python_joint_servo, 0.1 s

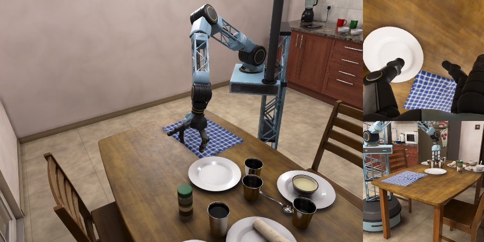R joints -48 52 40 92 126 -49 -47, 298 733 178, 17 10 -98, 92 -36 12, 96, tips 0 -61 176, 30 125 157, 0 59 179, -30 125 157. Torso joints 540. Camera 0 1835 968, 26 -83 -50, -96 -27 -5
arm.servo_j([-0.845, 0.906, 0.695, 1.603, 2.193, -0.852, -0.814])
arm.gripper.move(0.096)
arm.move_thumb(0.000, -0.061, 0.176)
arm.move_index(0.030, 0.125, 0.157)
arm.move_middle(0.000, 0.059, 0.179)
arm.move_ring(-0.030, 0.125, 0.157)
torso.move(0.540)

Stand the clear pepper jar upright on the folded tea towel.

arm.servo_j([-0.849, 0.953, 0.735, 1.525, 2.161, -0.793, -0.922])
arm.gripper.move(0.097)
